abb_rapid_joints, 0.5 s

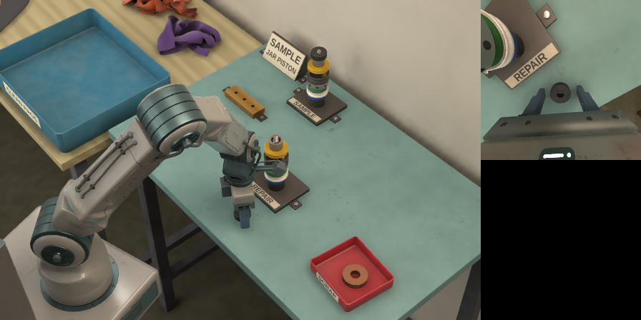R joints 61 35 42 126 -44 34 -118, 423 -174 15, 1 -1 -100, -75 -66 0, 62. Torso joints 516. Camera -535 -871 1455, 55 40 -73, 55 -83 -4
MoveAbsJ [60.7,34.9,42.1,125.9,-43.5,34.0,-117.8], vmax, fine, tool0;
g_MoveTo 62.2;
Set_torso [515.8];

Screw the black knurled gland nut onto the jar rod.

MoveAbsJ [60.6,34.9,42.0,125.8,-43.6,33.9,-117.7], vmax, fine, tool0;
g_MoveTo 28.9;
